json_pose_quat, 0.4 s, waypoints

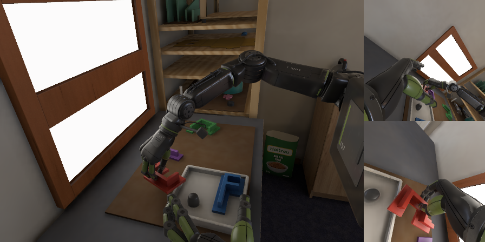R 597 39 98, 18 -9 -98, 43 90 0, 8, tips 16 36 124, 23 59 125, 6 59 125, -10 41 57, -21 41 52. L 379 283 283, 36 -93 -4, -93 -36 -8, 96, tips 15 12 123, 21 -106 124, 4 -106 125, -13 -107 122, -28 -104 102. Base. Camera 321 544 570, 30 -84 -46, -95 -30 -6
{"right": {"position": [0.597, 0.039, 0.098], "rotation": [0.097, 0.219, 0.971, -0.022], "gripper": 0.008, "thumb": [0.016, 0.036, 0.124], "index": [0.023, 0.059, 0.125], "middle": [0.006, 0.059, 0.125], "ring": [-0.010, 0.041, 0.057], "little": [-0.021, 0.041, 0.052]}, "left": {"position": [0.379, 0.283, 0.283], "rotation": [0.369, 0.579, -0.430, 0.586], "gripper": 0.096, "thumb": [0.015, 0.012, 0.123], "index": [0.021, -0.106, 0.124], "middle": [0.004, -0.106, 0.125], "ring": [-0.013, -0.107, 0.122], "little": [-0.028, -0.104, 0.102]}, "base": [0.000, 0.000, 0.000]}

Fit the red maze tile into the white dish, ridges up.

{"right": {"position": [0.565, 0.043, 0.099], "rotation": [0.088, 0.436, 0.895, -0.042], "gripper": 0.000, "thumb": [0.016, 0.046, 0.121], "index": [0.022, 0.055, 0.124], "middle": [0.005, 0.055, 0.123], "ring": [-0.011, 0.042, 0.056], "little": [-0.021, 0.041, 0.051]}, "left": {"rotation": [0.369, 0.579, -0.431, 0.586]}}
